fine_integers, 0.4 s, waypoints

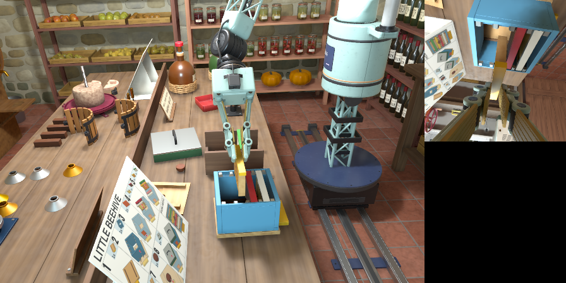R 655 889 225, -3 78 -63, -100 -3 0, 17. Base. Camera 717 1647 706, 1 -86 -50, -100 1 -4
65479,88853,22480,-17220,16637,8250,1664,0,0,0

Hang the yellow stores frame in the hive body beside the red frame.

65502,88917,18180,-17367,16901,8009,965,1,-3,1
